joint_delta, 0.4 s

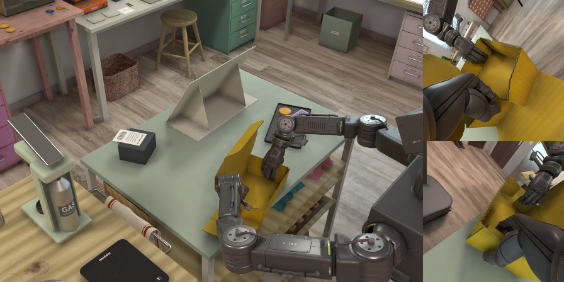R joints 74 31 -83 58 111 -73 -80, 582 -161 825, 1 -8 -100, -16 98 -8, 24, tips 12 21 104, 18 58 105, 4 59 105, -11 57 103, -23 55 92. L joints 78 33 -93 83 94 -44 -42, 580 65 844, 22 5 -97, -14 99 2, 0, tips 11 -32 103, 18 -42 105, 4 -41 105, -10 -39 102, -23 -42 91. Torso joints 675. Base. Camera -111 968 2027, 52 -58 -62, -74 -68 1

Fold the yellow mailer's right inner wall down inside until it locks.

R510499482494513504494476t503532487i499479493m500488496r501494498l500497500 L492496499489504502489500t505471484i498519490m499509495r500502499l500500500 T499
